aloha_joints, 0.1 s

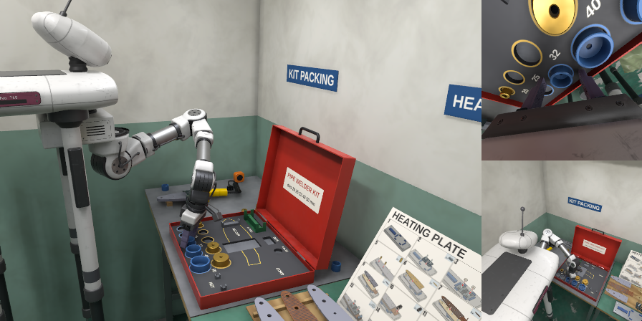R joints -17 105 101 136 73 77 -66, 423 -208 44, -16 19 -97, -74 -67 -1, 64. Torso joints 586. Base. Camera -6 -1250 676, 49 82 -30, 86 -51 1
[-0.297, 1.841, 1.771, 2.376, 1.280, 1.344, -1.147, 0.58, 0.586, 0.000, 0.000, 0.000]

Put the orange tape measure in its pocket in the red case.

[-0.301, 1.847, 1.757, 2.375, 1.266, 1.350, -1.143, 0.58, 0.586, 0.000, 0.000, 0.000]
